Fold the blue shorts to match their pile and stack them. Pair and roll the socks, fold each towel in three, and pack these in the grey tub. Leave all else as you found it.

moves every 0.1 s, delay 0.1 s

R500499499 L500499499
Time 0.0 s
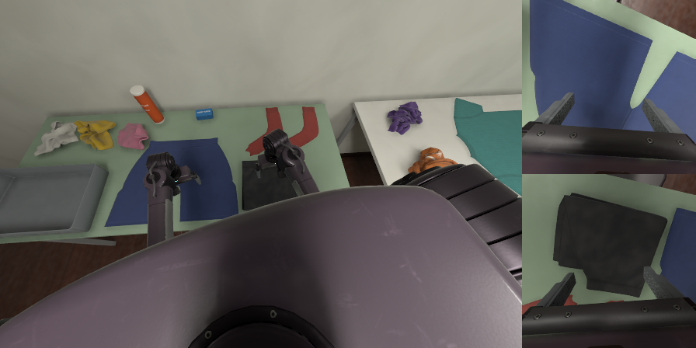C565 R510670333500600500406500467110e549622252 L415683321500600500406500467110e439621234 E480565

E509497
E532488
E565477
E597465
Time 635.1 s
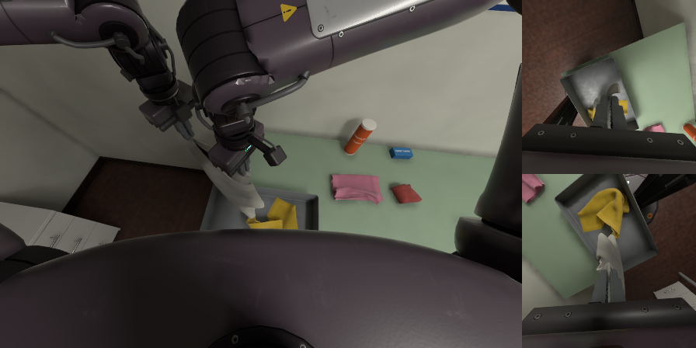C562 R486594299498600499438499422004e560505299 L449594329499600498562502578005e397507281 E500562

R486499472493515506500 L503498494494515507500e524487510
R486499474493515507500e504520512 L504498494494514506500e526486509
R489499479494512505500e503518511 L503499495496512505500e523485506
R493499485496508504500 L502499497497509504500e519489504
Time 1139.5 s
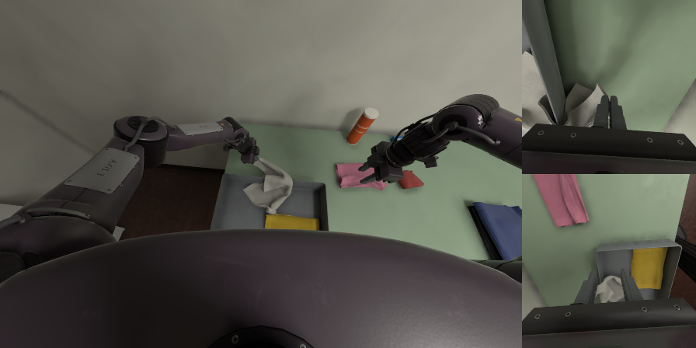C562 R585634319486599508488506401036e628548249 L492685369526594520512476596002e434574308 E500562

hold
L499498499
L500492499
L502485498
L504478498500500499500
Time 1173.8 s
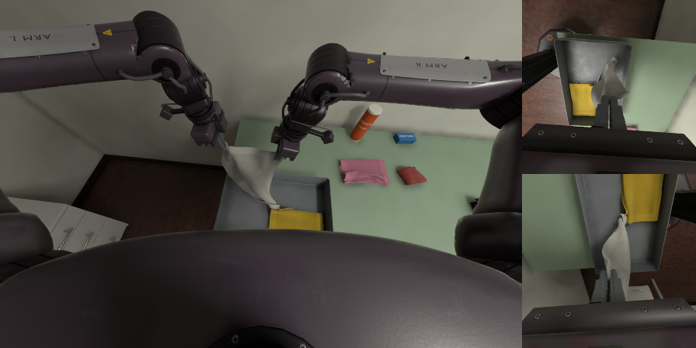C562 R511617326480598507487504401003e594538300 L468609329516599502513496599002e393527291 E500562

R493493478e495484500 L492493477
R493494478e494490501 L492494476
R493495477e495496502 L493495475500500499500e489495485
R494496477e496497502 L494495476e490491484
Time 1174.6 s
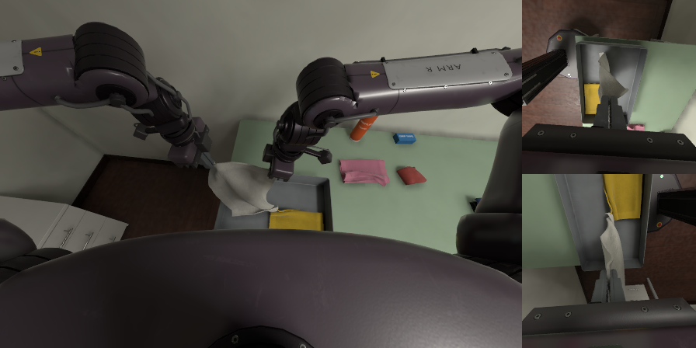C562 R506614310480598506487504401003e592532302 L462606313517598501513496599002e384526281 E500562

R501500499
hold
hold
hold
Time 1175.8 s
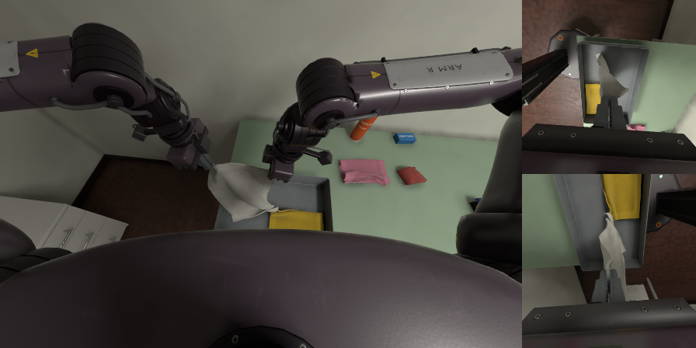C562 R506614310480598506487504401003e592532301 L462606312517598501513497599002e384525280 E500562

hold
hold
hold
hold
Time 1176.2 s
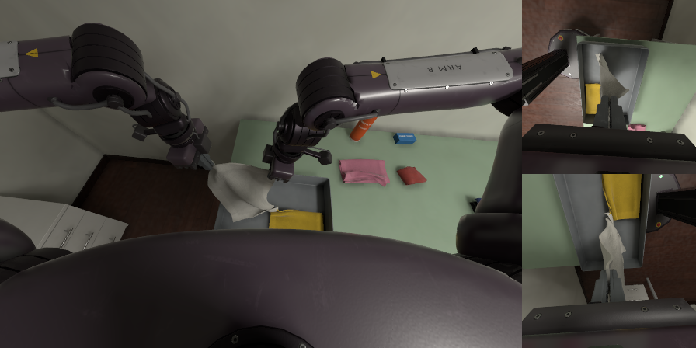C562 R506614310480598506487504401003e592532301 L462606312517598501513497599002e384525280 E500562

hold
hold
hold
hold
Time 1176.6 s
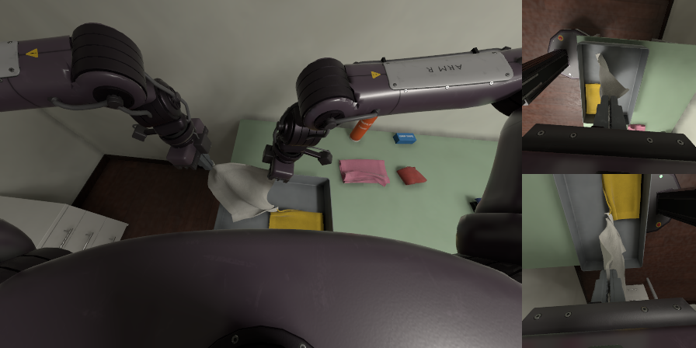C562 R506614310480598506487504401003e592532301 L462606312517598501513497599002e384525280 E500562

hold
hold
R503498500500501499500 L502499502
R506496502499501498500e500490498 L503499505500500501500
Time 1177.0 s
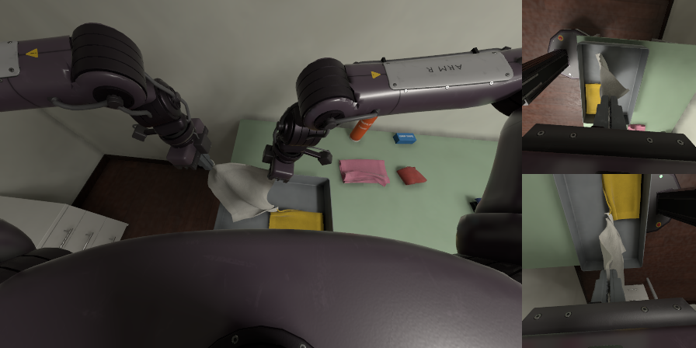C562 R506614310480598506487504401003e592532301 L462606312517598501513497599002e384525281 E500562

R510494504499501497500e498487497 L504500509
R512493505499500496500e500485496 L505500511501500502500
R511494506500500497500e499487496 L505501512
R509495506500501497500e499489497 L505501512
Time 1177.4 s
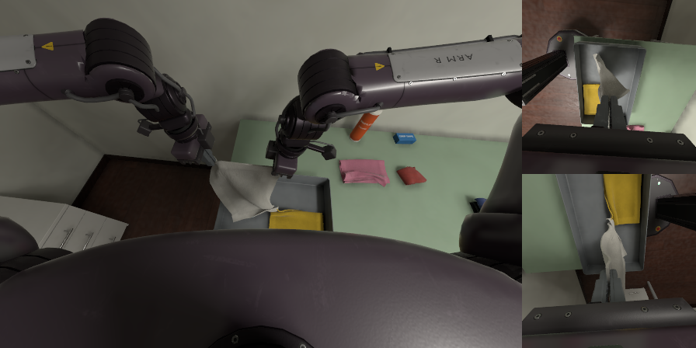C562 R510612312485599505487503401003e592526299 L464606317515599501514496599002e388524285 E500562

R508496506e500491497 L504500512500499501500
R507497508500500499500e501493497 L503500512
R506498509e502497498 L502501512
R506499509e503499498 L502502513
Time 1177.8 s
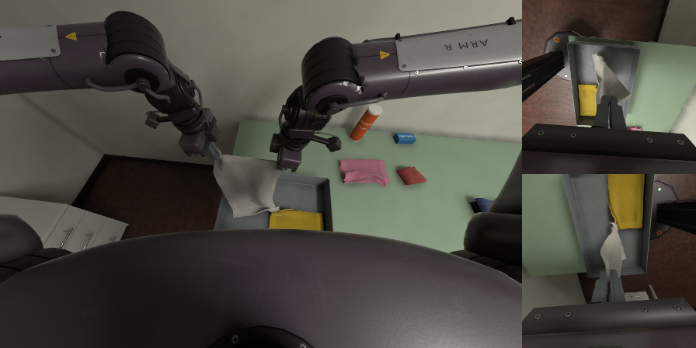C562 R513610316487599505486503401003e592523298 L466607323515599501513497599002e392524288 E500562

R506499510 L502501513
R506499510 L502501512
R505499510 L501502512
R505500510 L501502512
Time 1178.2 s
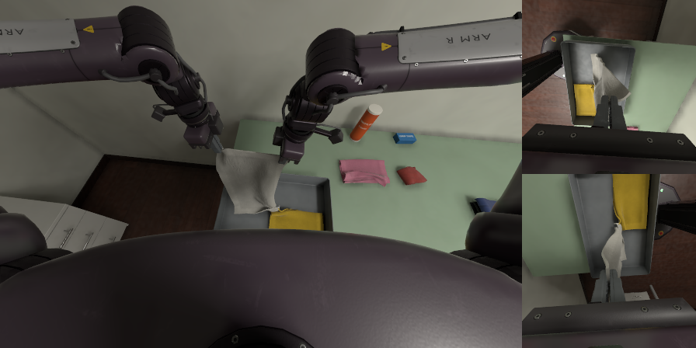C562 R514610321487599505486503401003e592523297 L467608329515599501513497599002e394524291 E500562

R504500508 L500501510
R503500505 L499501506
L499500502
hold
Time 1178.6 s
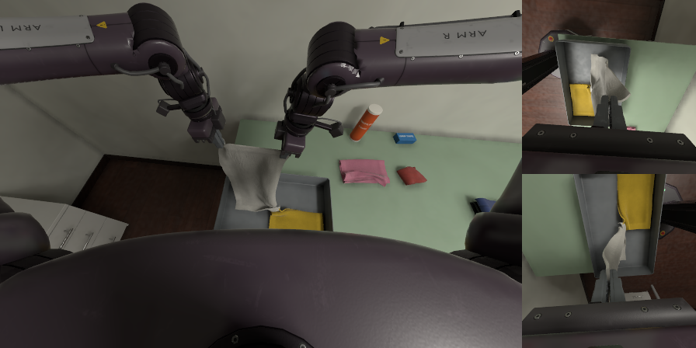C562 R515610325487599505486503401003e592523297 L467608333515599501513497599002e396524292 E500562

R502499498
hold
hold
hold
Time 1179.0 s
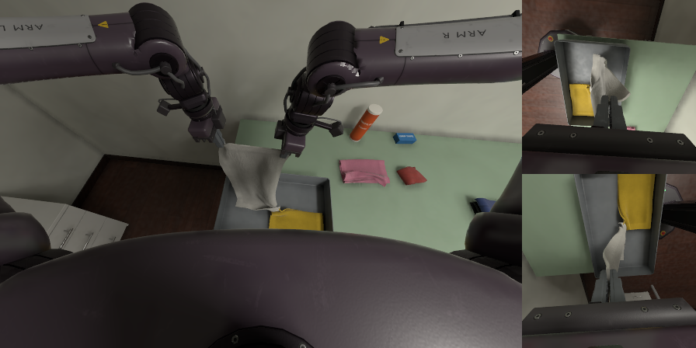C562 R515610325487599505486503401003e592523298 L468608333515599502513497599002e396524293 E500562

hold
hold
hold
hold
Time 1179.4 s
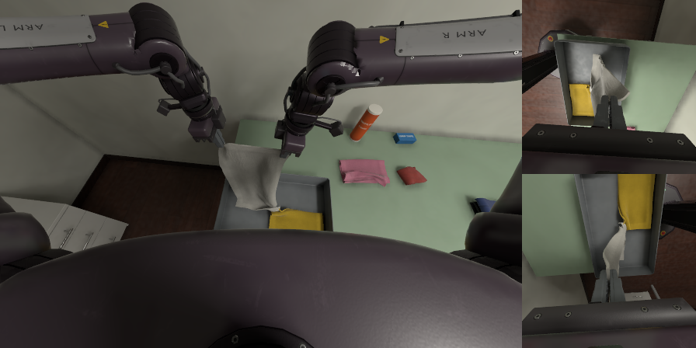C562 R515610325487599505486503401003e592523298 L468608333515599501513497599002e396524292 E500562

hold
hold
hold
hold
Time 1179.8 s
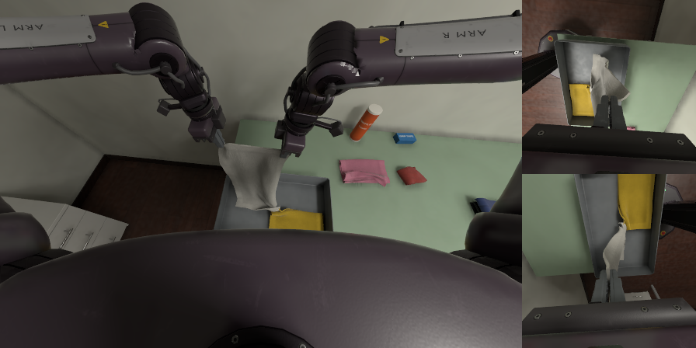C562 R515610325487599505486503401003e592523298 L468608333515599502513497599002e396524293 E500562

hold
hold
hold
hold
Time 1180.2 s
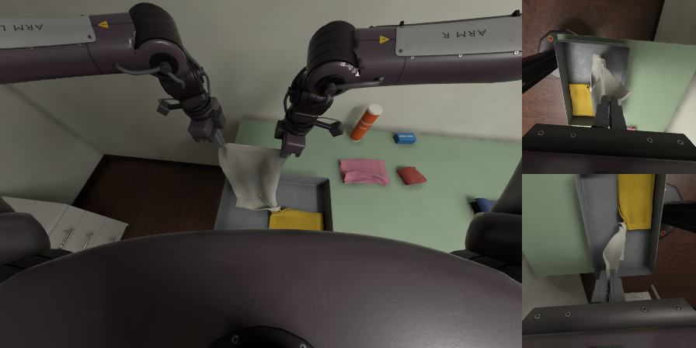C562 R515610325487599505486503401003e592523298 L468608333515599501513497599002e396524292 E500562

hold
R504502500 L501502500
R507504503 L504504502
R509507506 L507506505
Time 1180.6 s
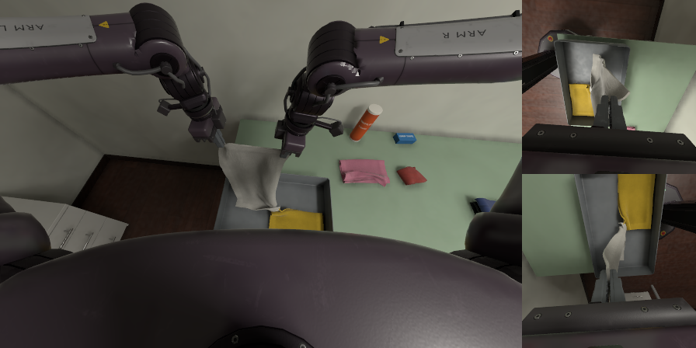C562 R516610325487599505486503401003e593524298 L468609334515599501513497599002e397524294 E500562

R510509507 L509507507
R509509508501500500500 L508509507500500501500
R506509509 L505509507
R504510509 L502509507501500501500
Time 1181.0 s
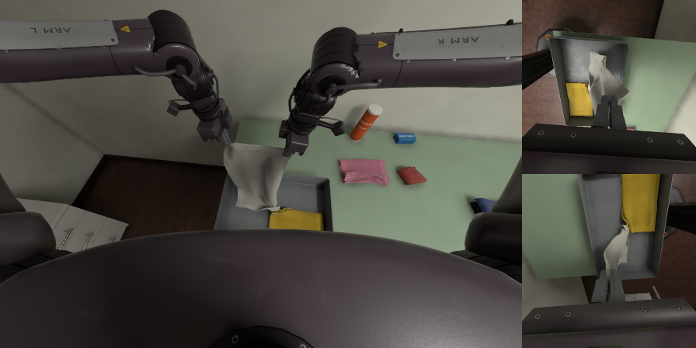C562 R519614329487599505487504401003e594526297 L472613337514599501513497599002e401525297 E500562

R502511508 L500509507
R501511508 L499509507
R501510509501500500500 L499509508
R502511509 L499510508501500500500e507502505
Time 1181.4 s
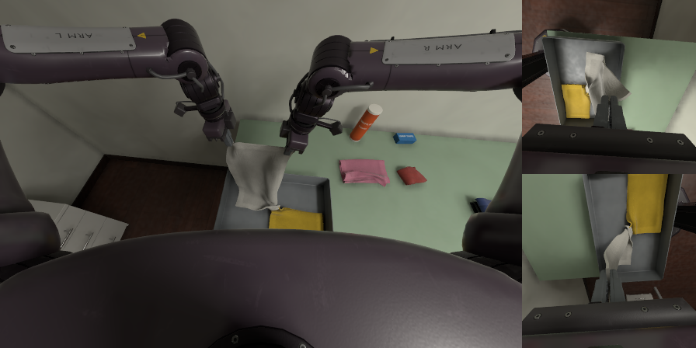C562 R520619334487599505487504401003e593528299 L473617341514599502513496599002e404527299 E500562

R502511509 L499510508
R501511508 L499509508
R500512508501500500500 L498510508
R500512509 L498510508501500500500
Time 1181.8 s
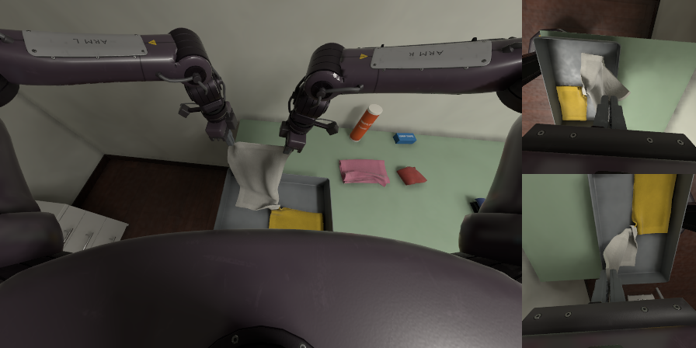C562 R520624338487599506487504401003e591531301 L473621345514599503514495599002e406529301 E500562

R499512509e491504506 L497511508
R498512509501500500500 L496511508
R498512509 L495510508501500500500
R497513508502501499500 L495510508
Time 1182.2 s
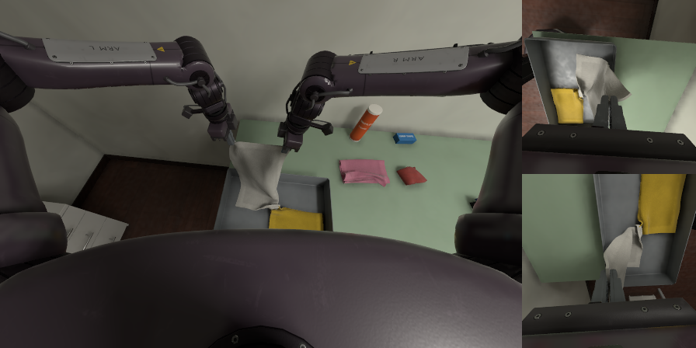C562 R519629343486599507487505401003e588533303 L472626349514599503514495599002e407531302 E500562

R496513508 L494510508501499500500
R497510506 L494509506
R498507504 L495506504501500500500
R499503501 L497502501
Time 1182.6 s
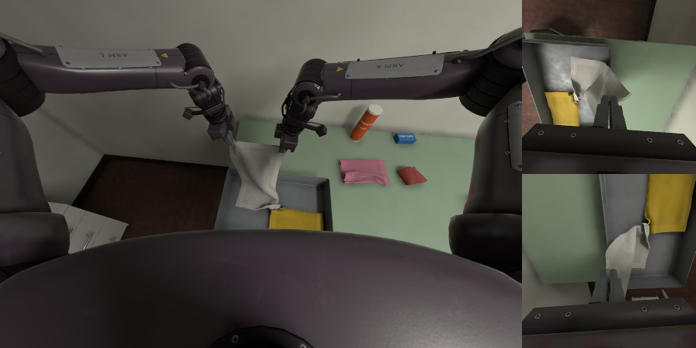C562 R517634346487599508487507401003e584535305 L470631352515599504513494599002e408534303 E500562

R500501499 L498500499
hold
hold
hold
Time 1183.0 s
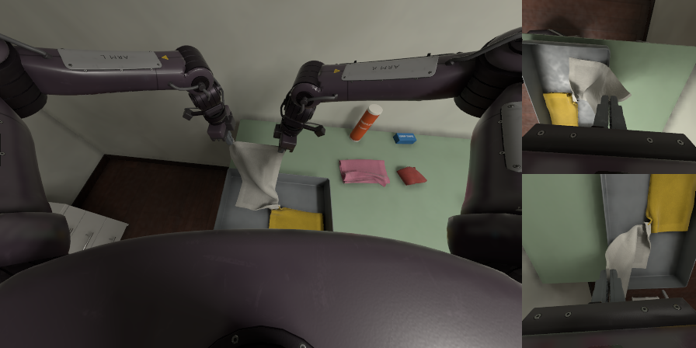C562 R517635347487599508487507401003e584536305 L470631353515599505513493599002e408534303 E500562

hold
hold
hold
hold
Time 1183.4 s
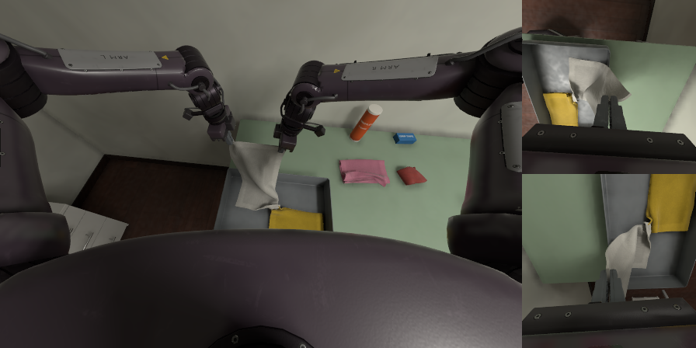C562 R517635347487599508487507401003e584536305 L470631353515599505513493599002e408534303 E500562

hold
hold
hold
R504499501501500500500 L502500501501500500500
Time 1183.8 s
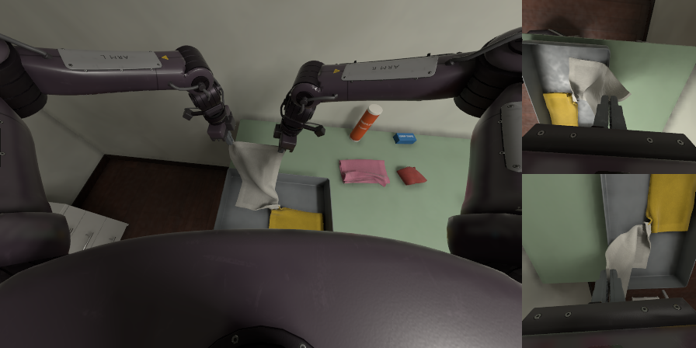C562 R517635347487599508487507401003e584536305 L470631353515599505513493599002e408534303 E500562

R507498504502500500500 L506500503
R511498507502500500500 L509501505502500500500
R513499509502500500500 L511502507503499500500
R513499510503500500500 L511502508
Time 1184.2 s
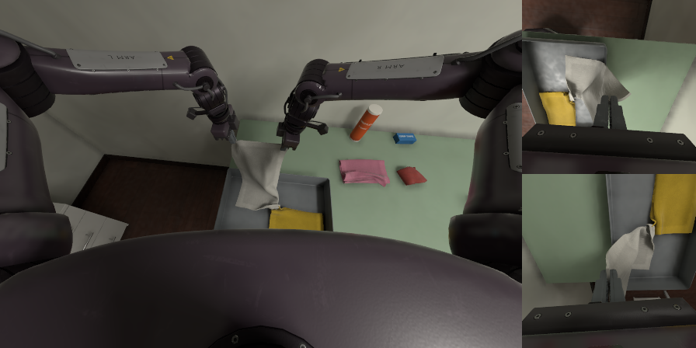C562 R521635350487599511487509401003e586536304 L474632356515599508513490599002e411535305 E500562

R512498510 L510502508502500500500
R510498511503501499500 L509503508503500500500
R509499511 L507503508503500500500
R508499511502500499500 L506503508502500500500
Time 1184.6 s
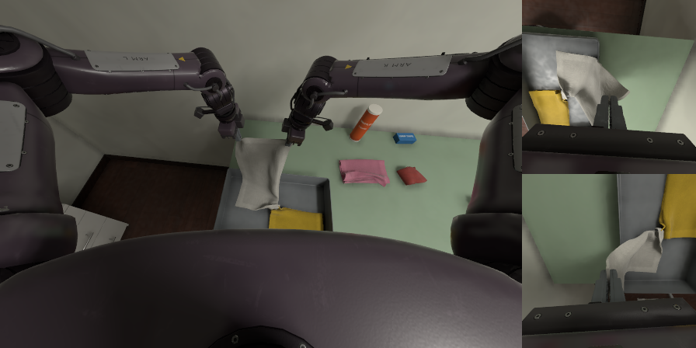C562 R525634355488598514487513402003e587536303 L478634360515598511513487598002e414536307 E500562

R507500512502500500500 L505504508502500500500
R506500513503500500500e495499502 L505504508503499500500
R506500513503500499500 L505504509
R505500513 L504504508502500500500e511503504
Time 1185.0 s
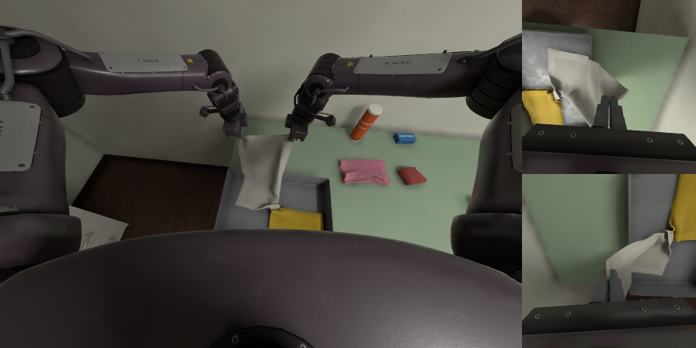C562 R528634361489598517487516402003e586535304 L481635364515598514513484598002e418538308 E500562

R504502512502501499500 L503505508502500500500e512501504
R504502513503501498500 L503505509503500500500e511505504
R504502514 L503505509
R504503514502500499500 L503506508502500499500
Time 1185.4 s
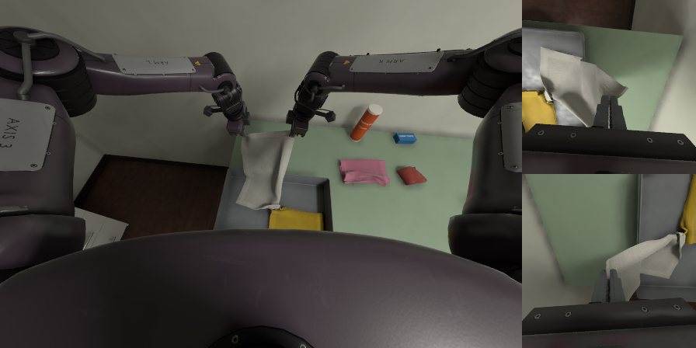C562 R529636368491598520487519403003e584536305 L483638368515597516513482597002e422539309 E500562

R504503513502500499500 L502505508502500499500
R502502510502500499500 L501504506502500500500
R501501506 L500503504
R501500503501501499500
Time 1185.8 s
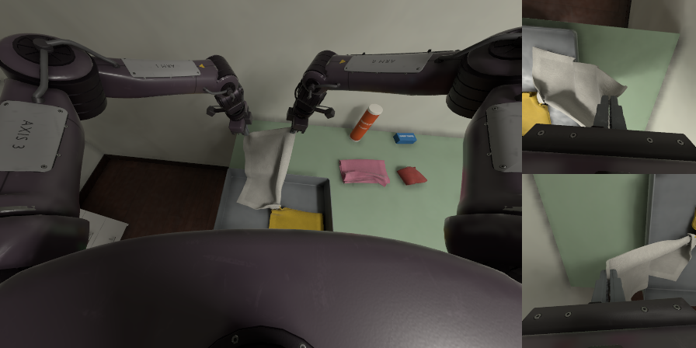C562 R531637373492597522487521403003e581537306 L484640372516597518513479597002e424541310 E500562

hold
hold
hold
hold
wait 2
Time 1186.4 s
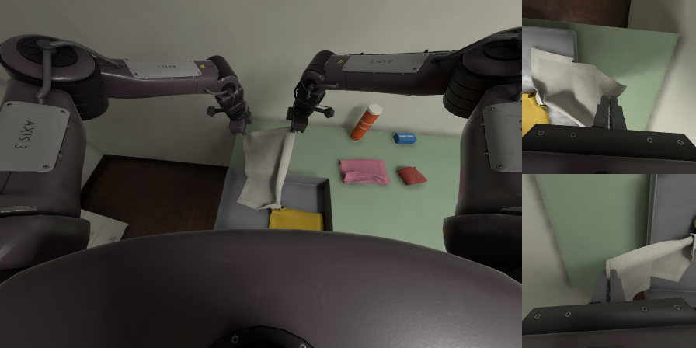C562 R531637373493597522487521403003e581537307 L484640372516597519513479597002e424541310 E500562

R502502497501501500500 L502502501501501500500
R504505495501503500500 L505504504501503501500
R507508493501504500500 L507506507501504501500
R508510492501505500500 L509507508501505501500
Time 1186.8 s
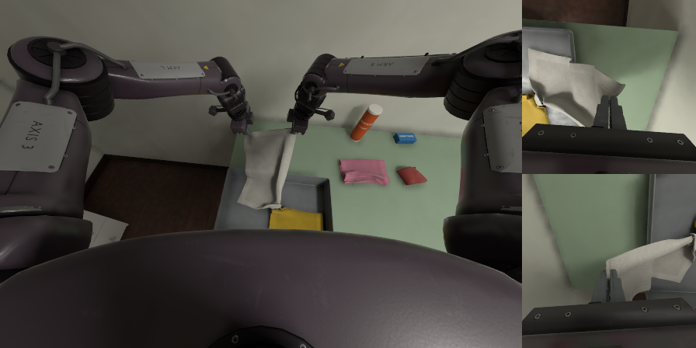C562 R532640372493597523483522404003e583538306 L486642374516597519517479596002e427542311 E500562

R508511492501506500500 L510508508501505501500
R507511492501505500500 L509509508502505500500
R505511493501504500500 L507509508502504500500
R504512494501504500500 L505509507501503501500
